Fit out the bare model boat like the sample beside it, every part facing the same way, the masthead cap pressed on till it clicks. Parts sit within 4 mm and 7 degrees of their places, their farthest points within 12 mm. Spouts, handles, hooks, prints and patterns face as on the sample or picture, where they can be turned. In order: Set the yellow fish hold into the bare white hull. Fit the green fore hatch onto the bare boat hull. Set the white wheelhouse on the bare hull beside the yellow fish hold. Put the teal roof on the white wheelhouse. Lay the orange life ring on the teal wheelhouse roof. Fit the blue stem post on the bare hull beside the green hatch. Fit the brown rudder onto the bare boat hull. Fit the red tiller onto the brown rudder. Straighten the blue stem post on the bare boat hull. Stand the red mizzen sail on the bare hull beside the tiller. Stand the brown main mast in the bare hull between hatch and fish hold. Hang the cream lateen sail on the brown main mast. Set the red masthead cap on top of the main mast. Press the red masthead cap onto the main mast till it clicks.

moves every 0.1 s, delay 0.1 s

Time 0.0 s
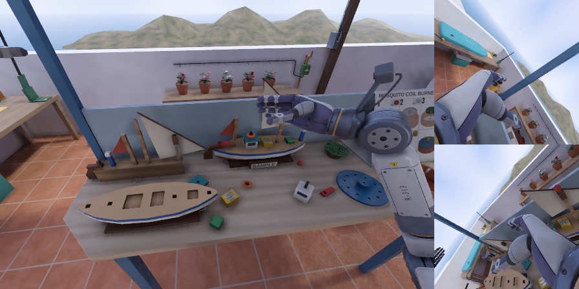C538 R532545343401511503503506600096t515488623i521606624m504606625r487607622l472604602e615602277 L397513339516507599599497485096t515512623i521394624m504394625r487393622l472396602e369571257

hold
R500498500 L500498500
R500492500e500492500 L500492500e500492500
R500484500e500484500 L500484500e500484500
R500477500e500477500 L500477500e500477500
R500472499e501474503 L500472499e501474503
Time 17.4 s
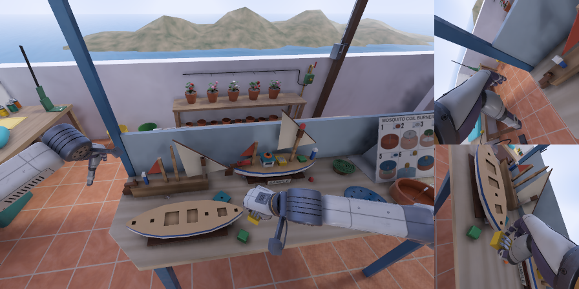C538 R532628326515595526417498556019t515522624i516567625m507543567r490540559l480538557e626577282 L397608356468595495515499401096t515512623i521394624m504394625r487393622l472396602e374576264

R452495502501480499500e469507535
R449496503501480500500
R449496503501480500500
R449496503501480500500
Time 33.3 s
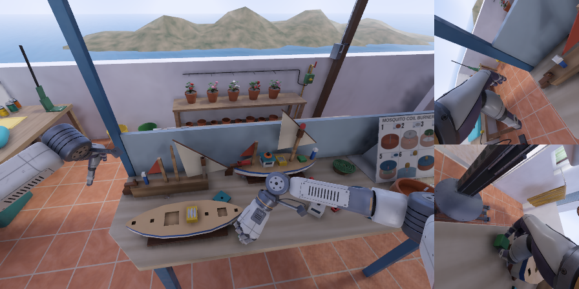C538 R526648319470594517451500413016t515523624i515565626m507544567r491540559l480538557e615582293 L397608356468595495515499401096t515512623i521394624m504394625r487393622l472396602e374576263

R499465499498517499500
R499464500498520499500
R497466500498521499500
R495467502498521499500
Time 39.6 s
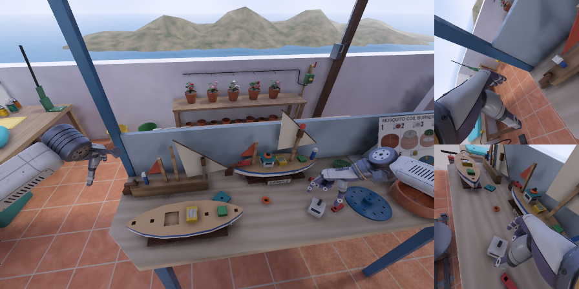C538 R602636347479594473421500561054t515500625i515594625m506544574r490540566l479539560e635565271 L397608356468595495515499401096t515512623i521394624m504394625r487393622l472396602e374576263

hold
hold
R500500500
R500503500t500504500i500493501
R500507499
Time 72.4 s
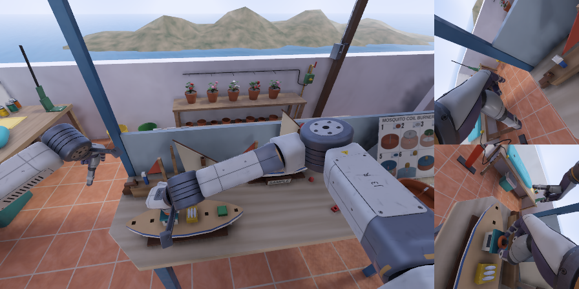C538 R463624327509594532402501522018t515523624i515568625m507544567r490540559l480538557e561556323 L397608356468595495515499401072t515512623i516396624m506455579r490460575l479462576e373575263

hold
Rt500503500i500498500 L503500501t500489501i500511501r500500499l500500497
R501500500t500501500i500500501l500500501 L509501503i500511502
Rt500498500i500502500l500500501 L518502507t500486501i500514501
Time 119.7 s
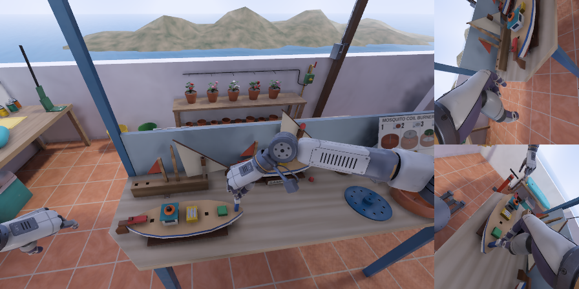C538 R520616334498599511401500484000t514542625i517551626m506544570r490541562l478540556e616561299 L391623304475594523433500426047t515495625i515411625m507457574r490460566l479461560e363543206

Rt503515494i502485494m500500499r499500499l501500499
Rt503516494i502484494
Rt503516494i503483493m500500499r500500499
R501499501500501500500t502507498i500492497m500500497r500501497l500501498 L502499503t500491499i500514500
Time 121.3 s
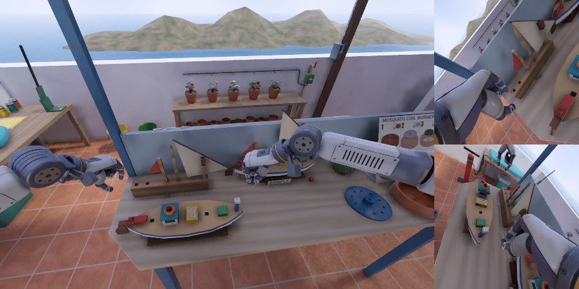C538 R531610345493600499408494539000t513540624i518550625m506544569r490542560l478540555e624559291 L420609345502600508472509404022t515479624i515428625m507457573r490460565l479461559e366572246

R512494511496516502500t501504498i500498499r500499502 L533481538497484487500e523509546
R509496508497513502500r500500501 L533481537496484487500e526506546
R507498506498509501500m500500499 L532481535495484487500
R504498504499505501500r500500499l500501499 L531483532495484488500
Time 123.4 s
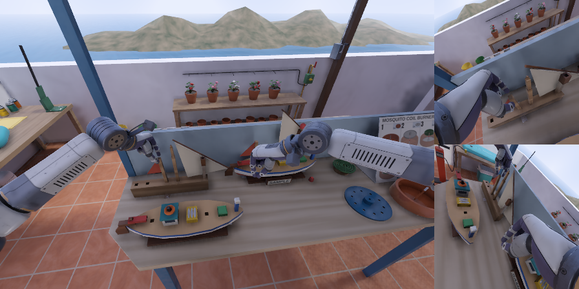C538 R536608349488599496420493559000t513541623i518552625m506544568r490541561l478540555e627556288 L446607370531595504513500401012t515472625i515434626m507457574r490460566l479461560e387582278

Lt499495500i500506500
Lt500495500i501507500
Lt500495500i501507500
Lt500498499i500503499
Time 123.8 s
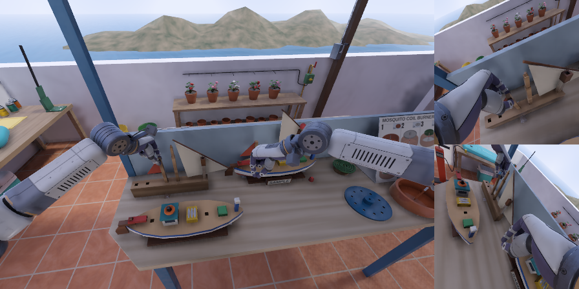C538 R536608349488599496420493559000t513541623i518552625m506544568r490541561l478540555e627556288 L447610370531595505514500401003t515466625i516441626m507457574r490460566l479461560e387583277

Lt500492497i501508497m500500499r500500499l500500499
Lt501486495i502513495m500500497r500500497l500500497
Lt502483494i503516494
Lm500500497r500500497l501500497
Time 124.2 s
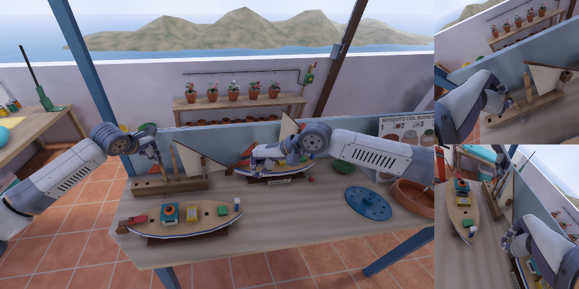C538 R536608349488599496420493559000t513541623i518552625m506544568r490541561l478540555e627556288 L447610370531595505514500401000t515465624i516443626m507457573r490460565l479461559e387583277

Li503516494m500500497r500500497l501499497
Lm500500497r500500497
Lm500500497r500500497l500500498
Lm500500497r500500497l500500498
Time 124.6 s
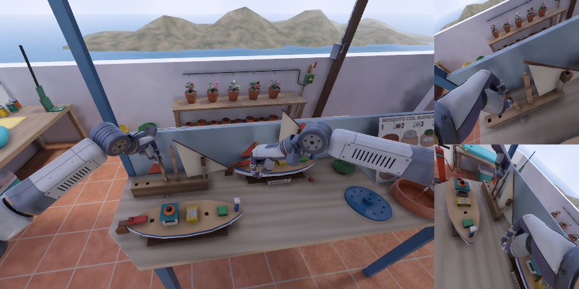C538 R536608349488599496420493559000t513541623i518552625m506544568r490541561l478540555e627556288 L447610370531595505514500401000t515465624i517443626m507456568r490460561l479460555e387583277

hold
Lm500500497r500499498l500499498
Ll501500503
Ll501500503
hold
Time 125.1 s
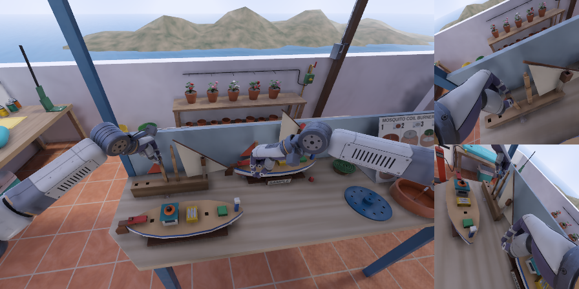C538 R536608349488599496420493559000t513541623i518552625m506544568r490541561l478540555e627556288 L447610370531595505514500401000t515465624i517443626m507456565r490459558l479460553e387583277

Ll501501502
hold
hold
Ll501501501
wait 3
L500494500
L500488501
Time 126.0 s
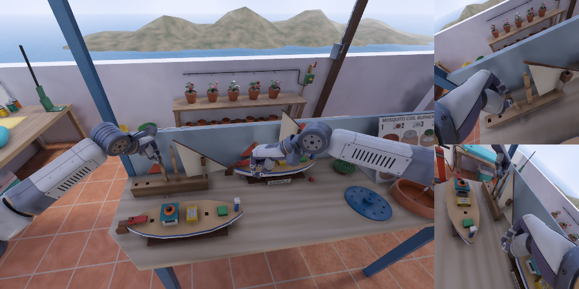C538 R536608349488599496420493559000t513541623i518552625m506544568r490541561l478540555e627556288 L447610370531595505514500401000t515465624i517443626m507456564r491459558l480462557e387583277

L500480501
L500478498
L500477487
L500480474e486490489
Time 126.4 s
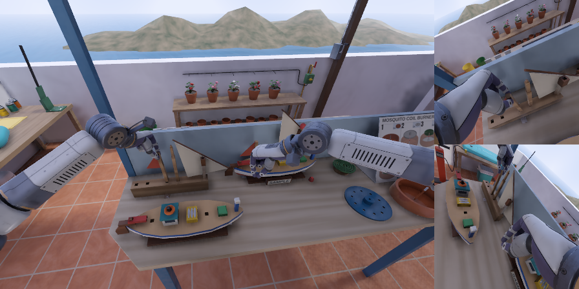C538 R536608349488599496420493559000t513541623i518552625m506544568r490541561l478540555e627556288 L447603370531595505514501401000t515464624i517443626m507456564r491459558l480462557e387581279

L500484459e480492480
L500488449499500501500e476492474
L500492443499501502500
L500492443
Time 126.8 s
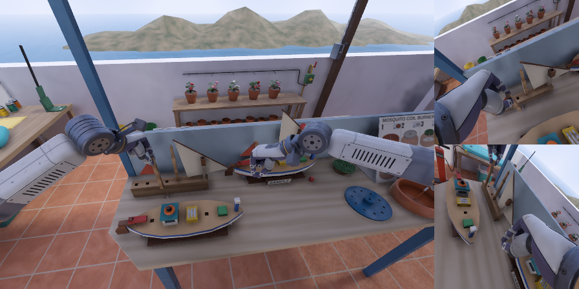C538 R536608349488599496420493559000t513541623i518552625m506544568r490541561l478540555e627556288 L447597354530595505514501401000t515464624i517443626m507456564r491459558l480462557e380578272

L500492443499500501500
L500493445499500501500
L500500453
L500509464499501501500
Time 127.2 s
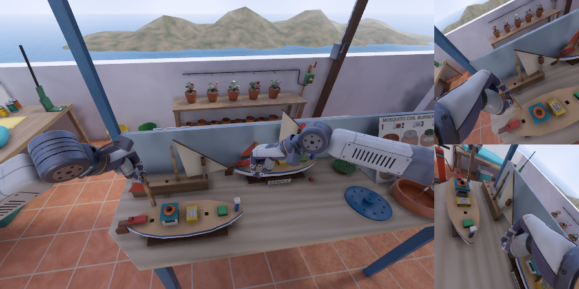C538 R536608349488599496420493559000t513541623i518552625m506544568r490541561l478540555e627556288 L447594332528596505514501401000t515464624i517443626m507456564r491459558l480462557e372575261

L500515480499500501500
L500516492
L500511499
hold
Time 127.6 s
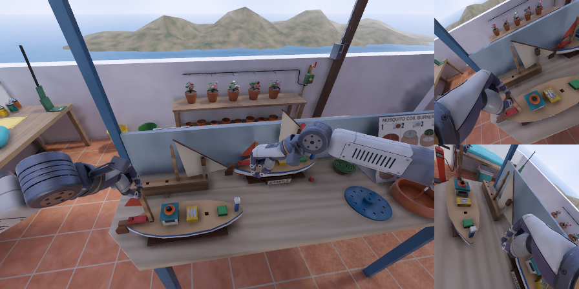C538 R536608349488599496420493559000t513541623i518552625m506544568r490541561l478540555e627556288 L447599325527596504514500401000t515464624i517443626m507456564r491459558l480462557e369575254

hold
L500500500
hold
hold
L500500500501498500500
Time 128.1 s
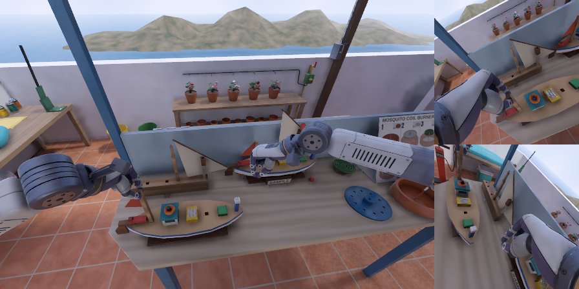C538 R536608349488599496420493559000t513541623i518552625m506544568r490541561l478540555e627556288 L447599325527596504514500401000t515464624i517443626m507456564r491459558l480462557e369575253

L500500500501496501500
L501500499501495501500
L501500500501495501500
L501501500501495501500
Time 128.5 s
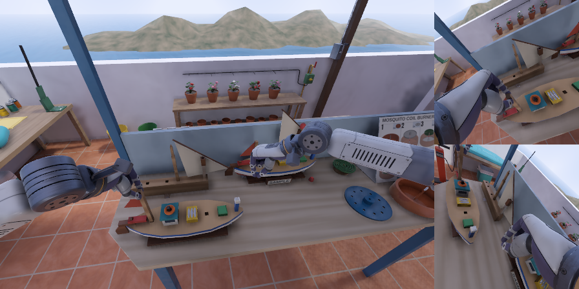C538 R536608349488599496420493559000t513541623i518552625m506544568r490541561l478540555e627556288 L447599325526596507519502402000t515464624i517443626m507456564r491459558l480462557e370576254

L501501500501495501500
L500502499501496501500
hold
hold
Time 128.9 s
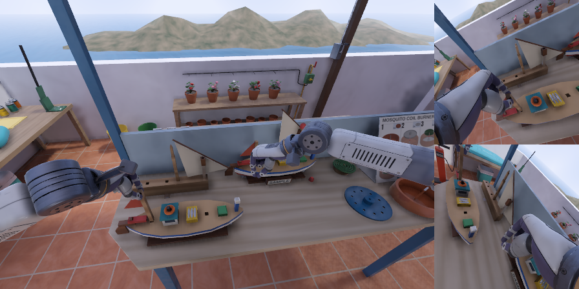C538 R536608349488599496420493559000t513541623i518552625m506544568r490541561l478540555e627556288 L447600325525596509524503403000t515464624i517443626m507456564r491459558l480462557e370577256

hold
L500503501500499500500
L500504501
L500505500
L500504500
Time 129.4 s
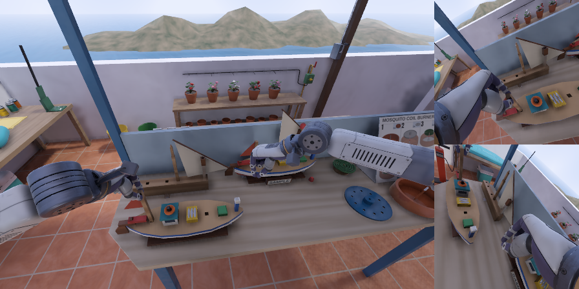C538 R536608349488599496420493559000t513541623i518552625m506544568r490541561l478540555e627556288 L447601325524596510525503403000t515464624i517443626m507456564r491459558l480462557e371578256

L500505500
L500506500
Rt501504499
hold
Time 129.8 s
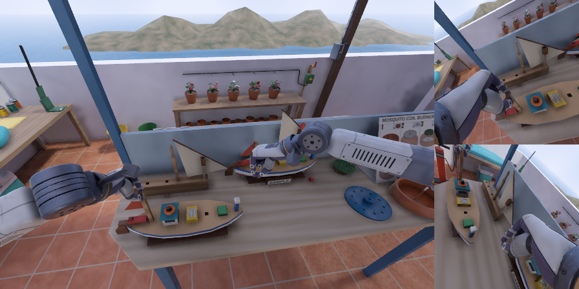C538 R536608349488599496420493559000t513541623i518552625m506544568r490541561l478540555e626556288 L447602325524596510525504403000t515464624i517443626m507456564r491459558l480462557e371578256

hold
Rt501503499
hold
L500504500
L500506500
L500508500500499500500
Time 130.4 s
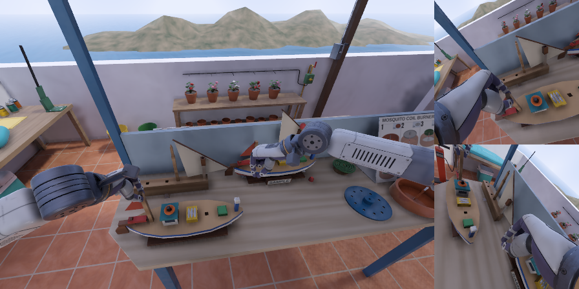C538 R536608349488599496420493559000t513541623i518552625m506544568r490541561l478540555e626556288 L447603325524596510525504403000t515464624i517443626m507456564r491459558l480462557e371578255

L500509500
L500509500
L500509500
L500509500
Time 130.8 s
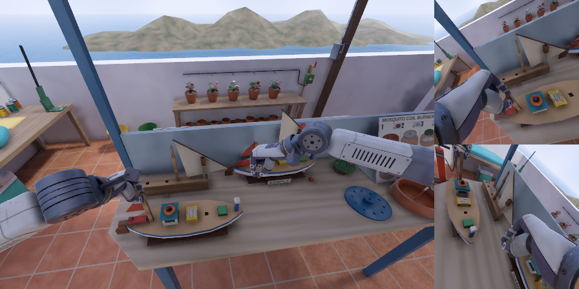C538 R536608349488599496420493559000t513541623i518552625m506544568r490541561l478540555e626556288 L447605325524596511526504404000t515464624i517443626m507456564r491459558l480462557e371579255

L500509500
L500508500
hold
hold
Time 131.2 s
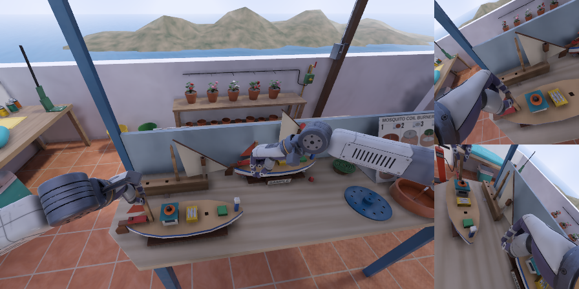C538 R536608349488599496420493559000t513541623i518552625m506544568r490541561l478540555e626556288 L447607325525596511526504404000t515464624i517443626m507456564r491459558l480462557e371580254

hold
L500503500t501492498i501508498l500501501
L500501500t500499500i500500501l500500501
L500501500500500500500t500502500i500498500l500499500
L500500501t500504500i500497499l500499499
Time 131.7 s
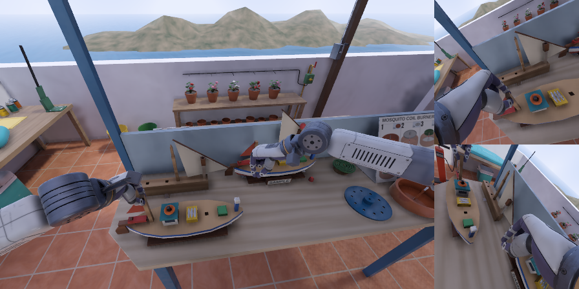C538 R536608349488599496420493559000t513541623i518552625m506544568r490541561l478540555e626556288 L447607325524596511526504404001t515465624i517441627m507456564r491459558l479462557e371580254

L500496500t500511500i499489498m500500503r500500502l500499500
L499490500t500517500i498483499m500500505l500500502e498492502
L498481500t500511500i498488499m500500506r500501506
L497474503i499495500m500500506
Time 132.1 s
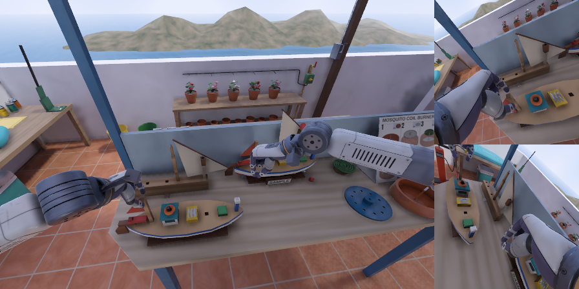C538 R536608349488599496420493559000t513541623i518552625m506544568r490541561l478540555e627556288 L447605325524596511526504404022t515479624i516428625m507457568r491459560l479462558e371579254

L500471515500501499500m500500505r499500504l500499501
L504472530499503499500r500500502
L509478544499504499500r500500502
L512484552499505498500
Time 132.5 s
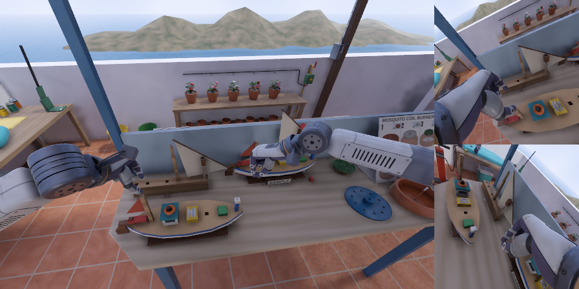C538 R536608349488599496420493559000t513541623i518552625m506544568r490541561l478540555e627556288 L447594332526596510524503403025t515481624i515426625m507457574r490460565l479461559e372576260

L514491555499504498500
L514493556499504498500
L514496556499505498500e527496535
L513499554500505498500
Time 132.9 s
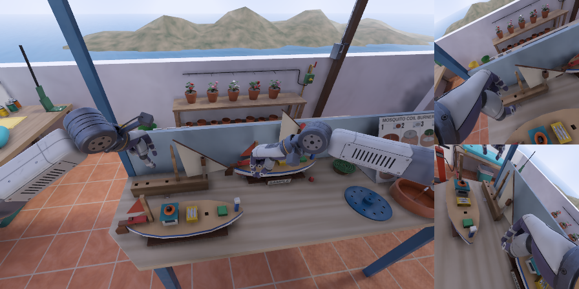C538 R536608349488599496420493559000t513541623i518552625m506544568r490541561l478540555e627556288 L453590353528596506518501402025t515481624i515426625m507457574r490460566l479461560e382576275

L512504548500504499500
L511508539500503499500
L508512524
L504514511
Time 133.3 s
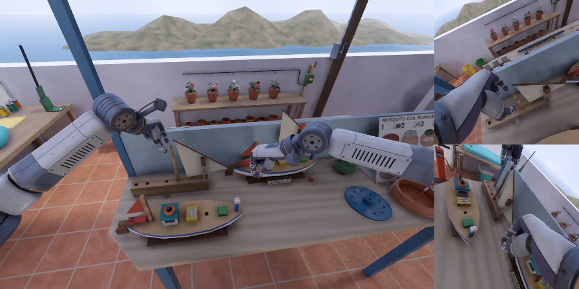C538 R536608349488599496420493559000t513541623i518552625m506544568r490541561l478540555e626556288 L457591370531595503512499401025t515481624i515426625m507457574r490460566l479461560e392575286

L501510502
hold
hold
L500501500
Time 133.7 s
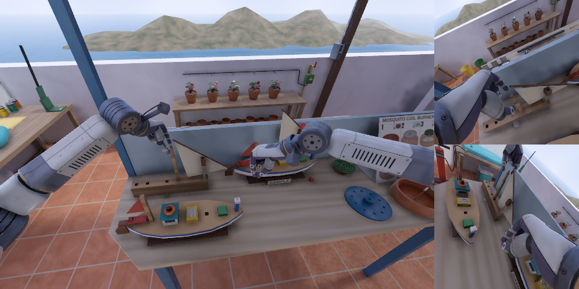C538 R536608349488599496420493559000t513541623i518552625m506544568r490541561l478540555e627556288 L458594372531595503512500401025t515481624i515426625m507457574r490460566l479461560e394577287

hold
hold
L500504499t500495500i500505500
L501509499
